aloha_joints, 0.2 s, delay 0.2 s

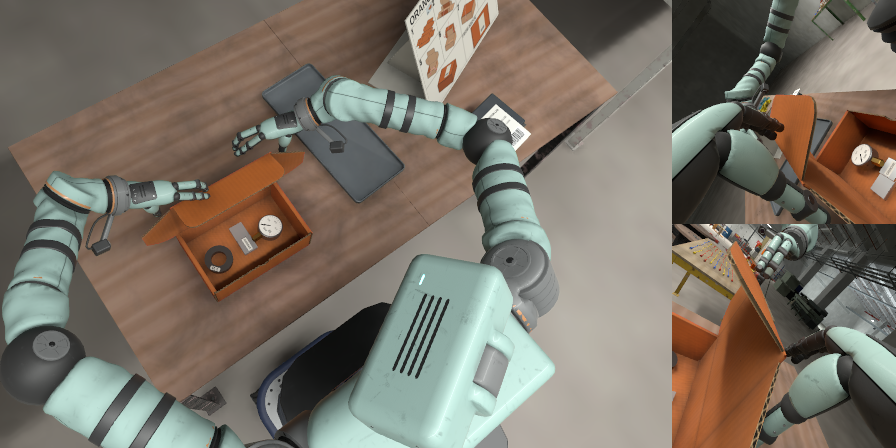R joints 57 52 -51 89 122 -46 -26, 545 -93 198, 7 41 -91, 41 82 40, 81, tips 13 -10 103, 17 88 105, 4 90 105. L joints 101 51 -113 71 -17 75 47, 519 98 244, -3 -38 -92, 31 88 -37, 81, tips 13 11 103, 17 -89 104, 3 -90 105. Torso joints 290. Base. Camera 116 181 1179, 21 -29 -93, -60 -79 12
[1.758, 0.883, -1.970, 1.242, -0.301, 1.305, 0.822, 1.00, 0.013, 0.011, 0.103, 0.017, -0.089, 0.104, 0.003, -0.090, 0.105, 0.995, 0.911, -0.890, 1.549, 2.133, -0.807, -0.454, 1.00, 0.013, -0.010, 0.103, 0.017, 0.088, 0.105, 0.004, 0.090, 0.105, 0.290, 0.000, 0.000, 0.000]

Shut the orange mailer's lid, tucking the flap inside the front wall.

[1.716, 0.740, -1.963, 0.929, -0.534, 1.818, 0.514, 1.00, 0.013, 0.010, 0.104, 0.017, -0.090, 0.104, 0.003, -0.089, 0.105, 0.998, 0.811, -0.799, 1.310, 2.409, -1.096, -0.669, 1.00, 0.013, -0.011, 0.103, 0.017, 0.089, 0.104, 0.004, 0.090, 0.105, 0.290, 0.000, 0.000, 0.000]
